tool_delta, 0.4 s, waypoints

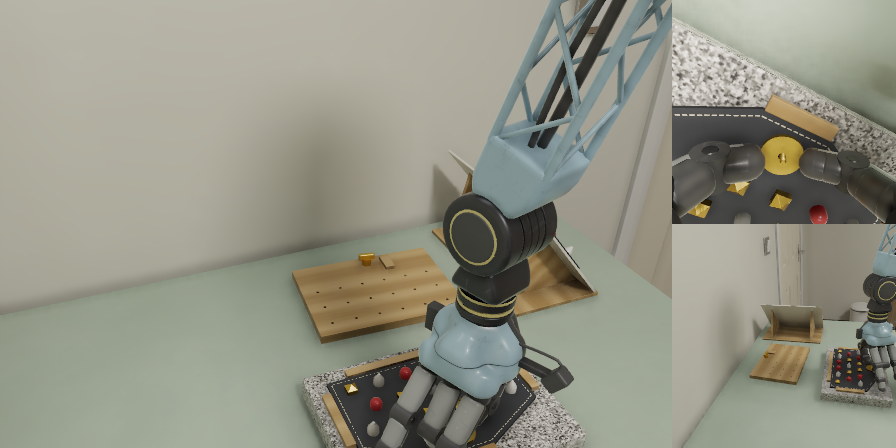R 145 597 520, -4 100 -4, -69 -6 -72, 23, tips 0 -26 158, 30 111 167, 0 21 160, -30 110 168. Camera 640, 0 52 86, 100 0 0

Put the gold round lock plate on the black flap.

R500500500500500500508t500496500i500506496m500505500r500506496
